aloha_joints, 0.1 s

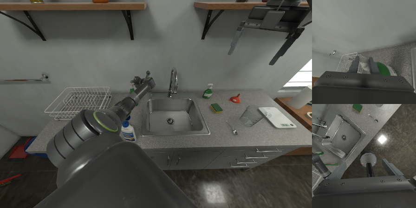R joints 122 -7 2 28 -115 33, 598 84 1515, 0 0 -100, 0 -100 0, 110. L joints 27 41 63 -28 -84 23, 528 715 1148, -4 92 -39, 53 -31 -79, 29. Torso joints 939. Camera 116 59 1652, 51 49 -71, 69 -72 0
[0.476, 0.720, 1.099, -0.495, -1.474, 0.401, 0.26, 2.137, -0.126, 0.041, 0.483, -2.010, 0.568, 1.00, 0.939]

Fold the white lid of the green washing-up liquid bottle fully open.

[0.533, 0.692, 0.999, -0.560, -1.484, 0.280, 0.16, 2.124, -0.126, 0.070, 0.482, -2.024, 0.577, 1.00, 0.939]
